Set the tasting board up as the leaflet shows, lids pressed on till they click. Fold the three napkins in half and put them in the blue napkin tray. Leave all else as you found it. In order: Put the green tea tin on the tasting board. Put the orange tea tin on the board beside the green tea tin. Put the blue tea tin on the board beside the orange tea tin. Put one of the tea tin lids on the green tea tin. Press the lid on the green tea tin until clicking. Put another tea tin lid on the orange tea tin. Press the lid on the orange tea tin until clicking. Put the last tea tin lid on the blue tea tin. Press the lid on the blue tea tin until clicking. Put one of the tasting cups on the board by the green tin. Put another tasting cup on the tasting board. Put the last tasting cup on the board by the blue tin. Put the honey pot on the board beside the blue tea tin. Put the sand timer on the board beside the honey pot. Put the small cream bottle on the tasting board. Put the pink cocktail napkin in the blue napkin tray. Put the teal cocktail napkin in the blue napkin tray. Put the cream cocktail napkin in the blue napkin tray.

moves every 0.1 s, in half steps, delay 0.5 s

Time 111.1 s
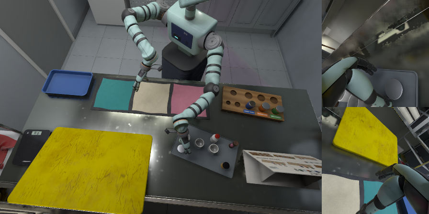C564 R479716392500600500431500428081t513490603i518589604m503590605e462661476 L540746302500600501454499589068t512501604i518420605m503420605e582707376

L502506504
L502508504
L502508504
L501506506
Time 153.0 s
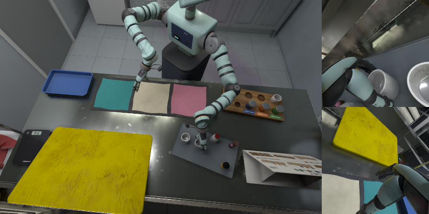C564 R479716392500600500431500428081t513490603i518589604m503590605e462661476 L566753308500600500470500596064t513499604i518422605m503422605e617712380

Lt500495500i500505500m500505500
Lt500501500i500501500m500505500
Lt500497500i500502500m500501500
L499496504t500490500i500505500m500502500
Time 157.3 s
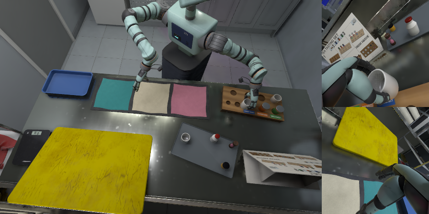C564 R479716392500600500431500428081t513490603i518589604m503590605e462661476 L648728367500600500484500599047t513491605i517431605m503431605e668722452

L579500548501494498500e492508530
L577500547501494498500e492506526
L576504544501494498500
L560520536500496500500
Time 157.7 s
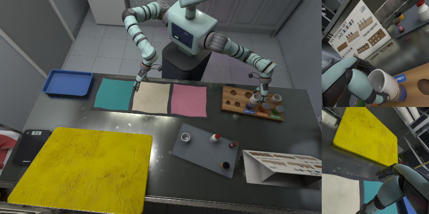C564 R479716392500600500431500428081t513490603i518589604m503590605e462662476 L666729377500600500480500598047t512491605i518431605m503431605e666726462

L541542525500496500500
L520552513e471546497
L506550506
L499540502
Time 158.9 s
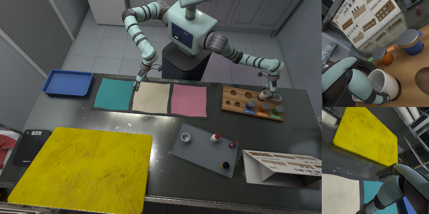C564 R479716392500600500431500428081t513490603i518589604m503590605e462662476 L691746391500600500473500596047t512491605i518431605m503431605e656739469

L503500502
L503506502
L502508501
L501506503498500499500
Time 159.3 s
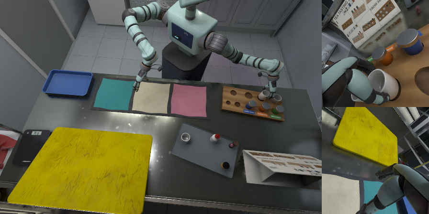C564 R479716392500600500431500428081t513490603i518589604m503590605e462662476 L691746391500600500473500596047t512491605i518431605m503431605e656739469

L501506503
L501506503
L501506503
L499506502t503482497
L499506502e493510493
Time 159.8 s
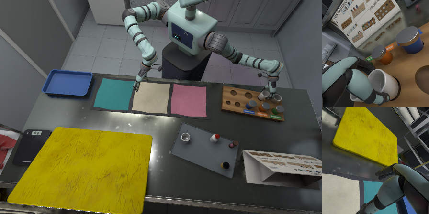C564 R479716392500600500431500428081t513490603i518589604m503590605e462662476 L692748391500600500473500596047t512491605i518431605m503431605e655740468

L501506503e493510493
L499506504e493508496
L499504504
L501502503
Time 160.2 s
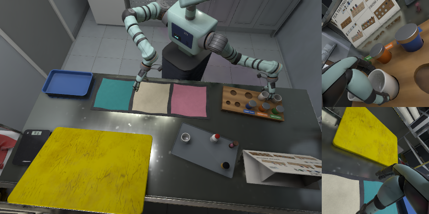C564 R479716392500600500431500428081t513490603i518589604m503590605e462662476 L692750391500600500473501596047t512491605i518431605m503431605e654741468

L501496503t500483498
hold
hold
hold
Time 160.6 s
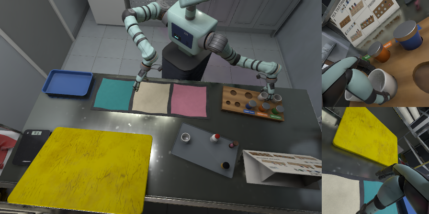C564 R479716392500600500431500428081t513490603i518589604m503590605e462662476 L692752391500600499473501596047t514490604i518430606m503431605e653743467

hold
hold
Lt500487499i500508499m500504499
Lt500496500i500502500m500501500
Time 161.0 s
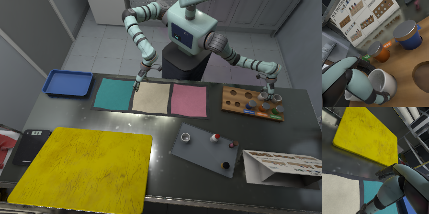C564 R479716392500600500431500428081t513490603i518589604m503590605e462662476 L692752391500600500473501596047t514491604i518431606m503431605e653743467

Lt500501500i500499500m500499500
Lt500501500i500499500m500499500
Lt500502500i500498500m500498500
Lt500502500i500498500m500497500
Lt500506500i500494500m500494500
Lt500511500i500489500m500489500
Lt500509500i499492500
hold
Lt499501500
hold
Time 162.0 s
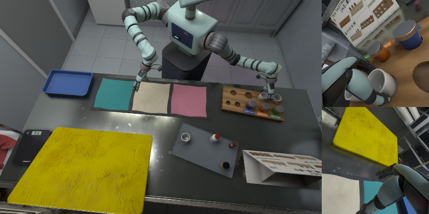C564 R479716392500600500431500428081t513490603i518589604m503590605e462662476 L692752391500600500473501596054t513494605i518427606m503428605e653743467

hold
hold
hold
L499498502
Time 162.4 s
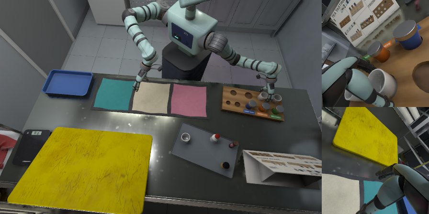C564 R479716392500600500431500428081t513490603i518589604m503590605e462662476 L692752391500600500473501596073t513504605i517418606m503418605e653743467

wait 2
L499494502
L499482502
L499468504
L499450504
L496436499500502500500
L482438491500504500500e531462494
L464446478500506500500e524470485
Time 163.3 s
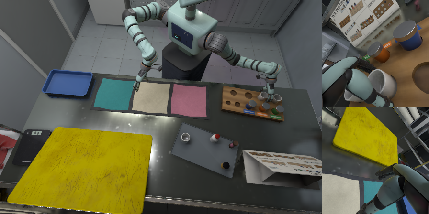C564 R479716392500600500431500428081t513490603i518589604m503590605e462662476 L691751391500600500473501596073t513504605i517418606m503418605e654742468

L444462465500508500500e519480479
L430480453500510500500e513490470
L421488449499512502500e510492463
L419488448499514502500e508494460
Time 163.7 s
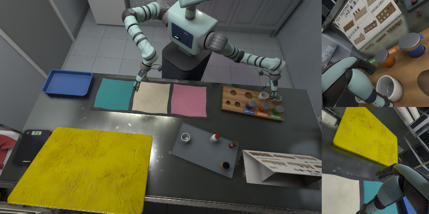C564 R479716392500600500431500428081t513490603i518589604m503590605e462662476 L690739390500600500475500597073t513504605i517418606m503418605e660735468

L421488449499512502500e508494452
L421488449499512502500e507492447
L419488448499514502500e506490444
L421488449500512500500e504488440
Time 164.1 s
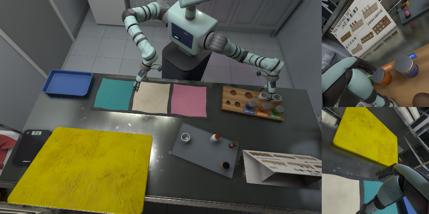C564 R479716392500600500431500428081t513490603i518589604m503590605e462662476 L675734380501600500482500598073t513504605i517418606m503418605e663731462

L421490449500512500500e500488435
L419488448499512502500e497486433
L421488449499512502500e493486431
L421488449499514502500
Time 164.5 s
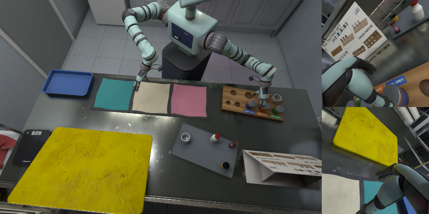C564 R479716392500600500431500428081t513490603i518589604m503590605e462661476 L657732368500600500492500600073t513504605i517418606m503418605e665729451

L421488449499514502500
L420488451497512501500
L419488453497510501500e474482427
L417488454499508502500e470484430
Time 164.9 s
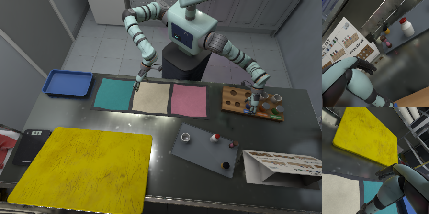C564 R479716392500600500431500428081t513490603i518589604m503590605e462662476 L640731356501600501500499600073t513504605i517418606m503418605e665725436

L417490459
L412492465
L411494472499498502500
L407496474499496502500e460464437
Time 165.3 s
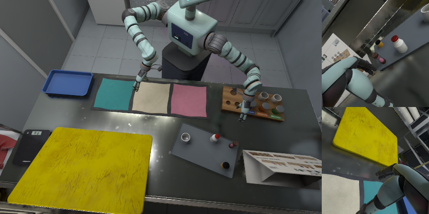C564 R479716392500600500431500428081t513490603i518589604m503590605e462662476 L622729344501600500510499600073t513504605i517418606m503418605e661720421

L406496475499494502500e455464438
L407496474499494502500e447462438
L409496475499494502500e442464439
L409494475499494502500e431480442
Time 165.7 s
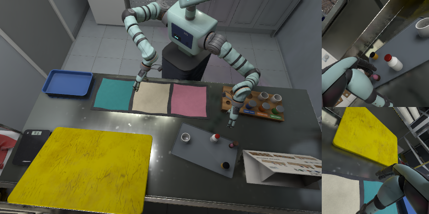C564 R479716392500600500431500428081t513490603i518589604m503590605e462661476 L603728335501600501510499599073t513504605i517418606m503418605e655712406

L409494475499494502500e417506444
L406494475498494503500
L406498475498494503500
L406498475499494502500
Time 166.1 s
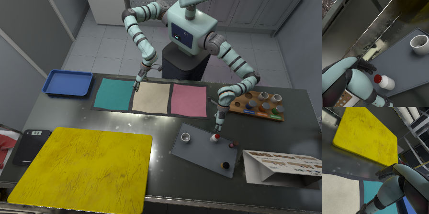C564 R479716392500600500431500428081t513490603i518589604m503590605e462661476 L582729329501600501506499600073t513504605i517418606m503418605e644703393

L406502478499494502500
L416508482499496502500
L446524490
L477536499
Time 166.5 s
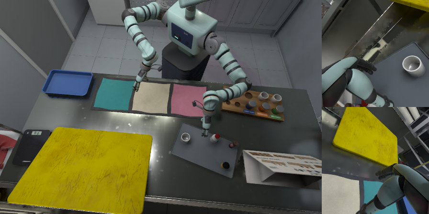C564 R479716392500600500431500428081t513490603i518589604m503590605e462661476 L563728323500600500500500600073t512504605i517418606m503418605e625705382

L493536503
L498528503
L499514504
L499502504500498500500
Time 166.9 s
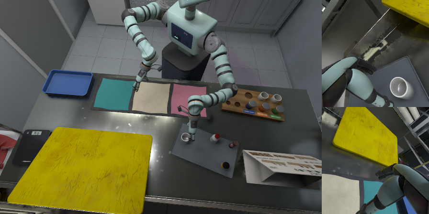C564 R478717392500600500431500428081t513490603i518589604m503590605e462661476 L546732318500600501497499600073t513504605i517418606m503418605e608709377

hold
hold
hold
hold
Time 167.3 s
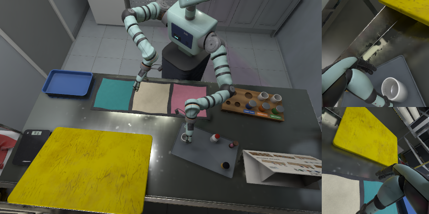C564 R479716392500600500431500428081t513490603i518589604m503590605e462661476 L545738318500600500497500600073t512504605i517418606m503418605e608712378

L501494503
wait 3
L501502503
L502510504
L502518504
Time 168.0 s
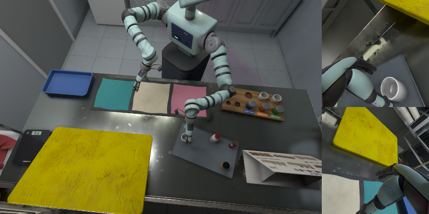C564 R479716392500600500431500428081t513490603i518589604m503590605e462661476 L545738318500600501496499600073t512504605i517418606m503418605e608712378

L501526503498500499500
L502534501
L502538501
L501534503
L501526503
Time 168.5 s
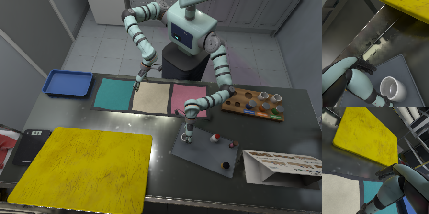C564 R479716392500600500431500428081t513490603i518589604m503590605e462661476 L545740318500600501496499600073t512504605i517418606m503418605e608713378

L501516503
L501510503
hold
hold
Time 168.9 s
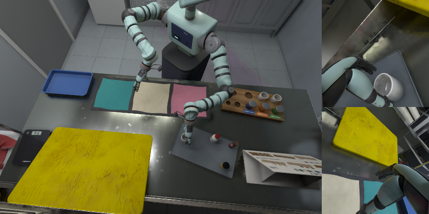C564 R479716392500600500431500428081t513490603i518589604m503590605e462661476 L546749317500600500496500600073t512504605i517418606m503418605e608717380

hold
Lt500496500i500504500m500505500
hold
Lt500496500
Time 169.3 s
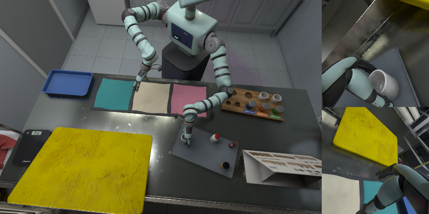C564 R479716392500600500431500428081t513490603i518589604m503590605e462661476 L546753317500600500496500600073t512504605i517418606m503418605e608718380

Lt500496500i500503500m500505500
Li500503500m500505500
Lt500497500i500503500m500505500
Lt500497500i500503500m500505500
Lt500497500i500503500m500505500
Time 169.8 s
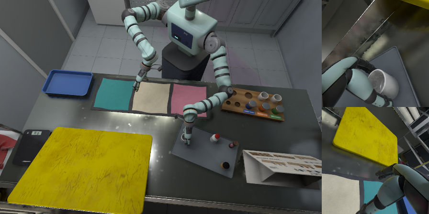C564 R479716392500600500431500428081t513490603i518589604m503590605e462661476 L546753317500600500496500600065t513500605i517422606m503422605e608718380

Lt500497500i500503500m500505500
Lt500497500i501504500m500505500
Lt500496500m500501500
Lt500501500i500504500
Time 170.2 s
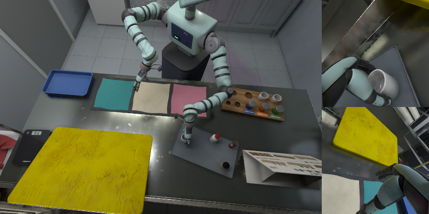C564 R479716392500600500431500428081t513490603i518589604m503590605e462661476 L546753317500600500496500600056t513496605i517426606m503428605e608718380

Li500504500
Li500499500
Lt500493500i500502500m500503500
Lt501485499i500506499m500505499
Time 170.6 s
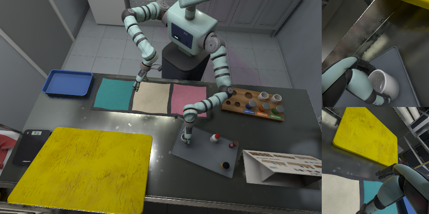C564 R479716392500600500431500428081t513490603i518589604m503590605e462661476 L546753317500600500496500600051t513494605i518431606m503431606e608718380

Lt501482498i499510498m500506498
hold
Lt500483498i499512498m500509498
hold
Li500511499m501508499
hold
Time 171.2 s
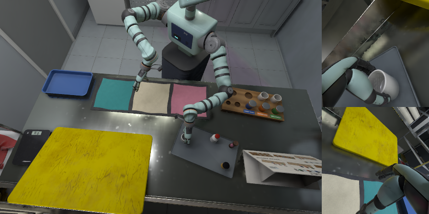C564 R479716392500600500431500428081t513490603i518589604m503590605e462661476 L546753317500600500496500600048t513492605i518432605m503432605e608718380

hold
L501482503
L501466503
L501450503
L503438507
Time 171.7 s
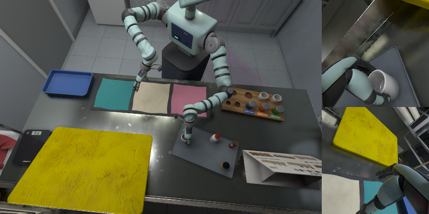C564 R479716392500600500431500428081t513490603i518589604m503590605e462661476 L546753317500600500496500600047t513493605i518433605m503433605e608718380

L516436513500502500500
L532442521
L554460531500504500500
L570478539500506500500
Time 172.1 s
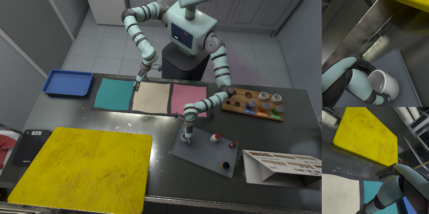C564 R479716392500600500431500428081t513490603i518589604m503590605e462661476 L546747317500600500496500600047t513493605i518433605m503433605e608716379

L578486545500506500500
L581488547500506500500
L581490547500508500500
L579490548502508501500e585464550
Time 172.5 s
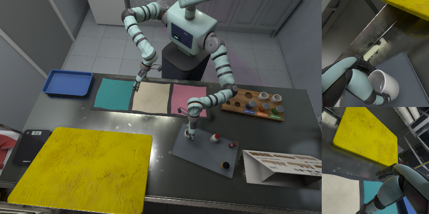C564 R478716392500600500431500428081t513490603i518589604m503590605e462661476 L552736321500600500498500600047t513493605i518433605m504433605e617710380

L577488547503506499500e574480552
L580490546501506498500e565508558
L580490546501506498500e559532563
L581488547501506498500
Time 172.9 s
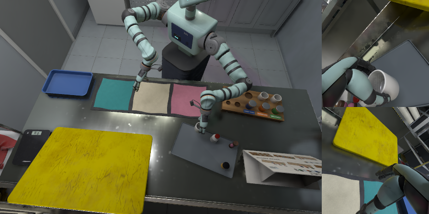C564 R479716392500600500431500428081t513490603i518589604m503590605e462661476 L570734330500600499503501600047t513493605i518433605m504433605e637702388

L581490547501506498500
L581490547501504498500
L581492547
L578494549500498500500
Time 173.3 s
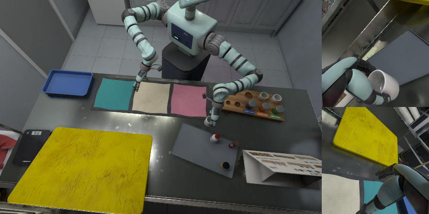C564 R478716392500600500431500428081t513490603i518589604m503590605e462661476 L586732340499600499509501600047t513493605i518433605m504433605e653704401

L577496554500494500500e525534577
L577498554501492498500e523530578
L577498554501490498500e518520577
L577498554501490498500e517520583
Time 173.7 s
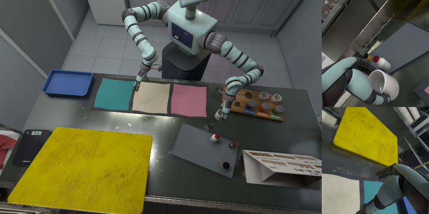C564 R479716392500600500431500428081t513490603i518589604m503590605e462661476 L604731350499600499512501599047t513493605i518433605m504433605e662712417

L576498556501490498500e511520584
L576498556501490498500e504516580
L576498556501492498500e500514579
L579498555500492500500e494512578
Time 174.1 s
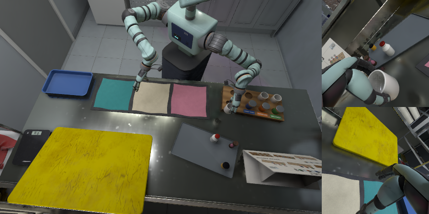C564 R479716392500600500431500428081t513490603i518589604m503590605e462661476 L621731361499600499507501600047t513493605i518433605m504433605e667719435

L579496555502490501500e490514573
L576496556503490499500
L574498554501490498500
L574498554500490500500e483510558
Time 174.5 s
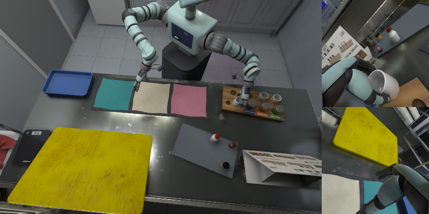C564 R479716392500600500431500428081t513490603i518589604m503590605e462662476 L637731373500600499501501600047t513493605i518433605m504433605e668723453

L573500553500492500500e480512552
L566506549501492498500e479514542
L552524537501494498500
L534544525500496500500
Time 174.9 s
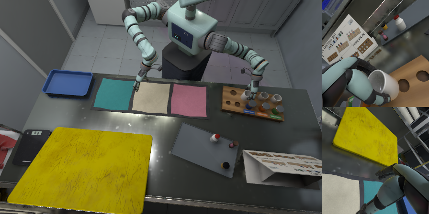C564 R479716392500600500431500428081t513490603i518589604m503590605e462662476 L653731384499600499494501600047t513493605i518433605m504433605e666725469

L517550514
L504548505
L499538502e471538493
L498526503
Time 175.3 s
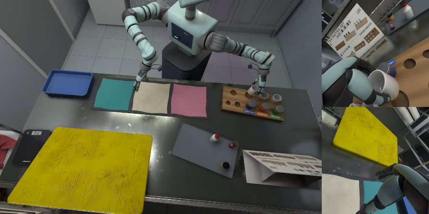C564 R479716392500600500431500428081t513490603i518589604m503590605e462662476 L667734394499600499489501599047t513493605i518433605m504433605e660729478

L498512503
hold
L501496503
hold
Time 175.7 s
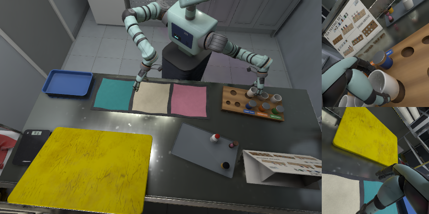C564 R479716392500600500431500428081t513490603i518589604m503590605e462662476 L670745395499600499488501599047t513493605i518433605m504433605e653738479

hold
L501498503501500498500
L501502503
L501504503
L501506503
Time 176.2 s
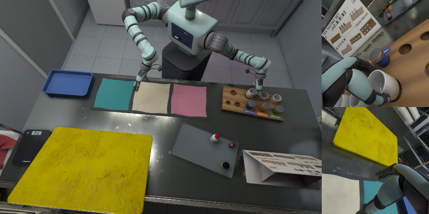C564 R479716392500600500431500428081t513490603i518589604m503590605e462662476 L670747395499600499488501599047t513493605i518433605m504433605e652740479

L499506504
L499506504
L501506503
L501506503
L499506502
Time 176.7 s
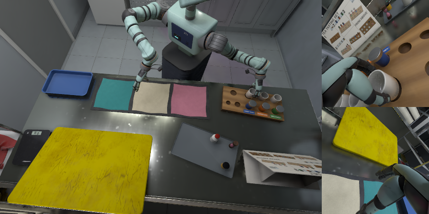C564 R479716392500600500431500428081t513490603i518589604m503590605e462662476 L670748395500600500488500599047t513493605i518433605m504433605e651741479

L499506502
L501506503
L501506503
L501504503
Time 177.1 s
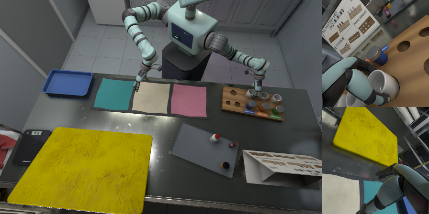C564 R479716392500600500431500428081t513490603i518589604m503590605e462662476 L670750396500600500488500599047t513493605i518433605m504433605e649742479

L501496503
hold
hold
hold
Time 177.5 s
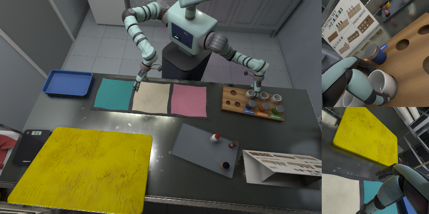C564 R479716392500600500431500428081t513490603i518589604m503590605e462662476 L670752395500600500488500599047t513493604i518433605m504433605e648743479

hold
hold
L501498503t501488499i500507499m500505499
Lt500496500i500502500m500502500
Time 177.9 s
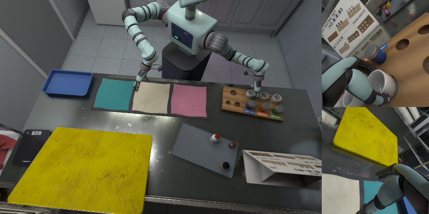C564 R479716392500600500431500428081t513490603i518589604m503590605e462662476 L670752395500600500488500599047t513493604i518433605m504433605e648743479

Lt500501500i500499500m500499500
Lt500501500i500499500m500499500
Lt500502500i500498500m500498500
Lt500502500i500498500m500497500
Lt500506500i500492500m500492500
Lt500508500i500490500m500490500
Lt500505500
hold
Lt500499500
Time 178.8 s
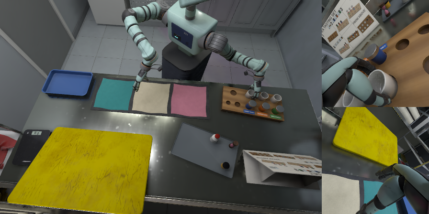C564 R479716392500600500431500428081t513490603i518589604m503590605e462662476 L670752395500600500488500599053t513496604i518430605m503430605e648743479

hold
hold
hold
hold
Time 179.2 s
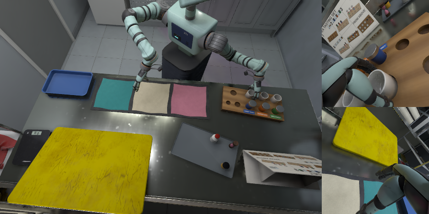C564 R479716392500600500431500428081t513490603i518589604m503590605e462662476 L670752395500600500488500599068t513501604i518420605m503420605e648743479

hold
L499498502
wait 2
L499494504
L499482504
L499466502
L499448502
L498436499e540456498
L490436486e543456483
L477442470500502500500
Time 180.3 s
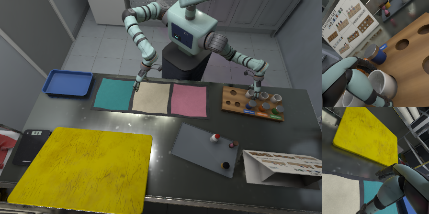C564 R479716392500600500431500428081t513490603i518589604m503590605e462662476 L670751396500600500488500599068t513501604i518420605m503420605e649742479

L462460448500504500500
L450478431500506500500e531482432
L445486424497506501500e522490421
L445488424497506501500e517490420
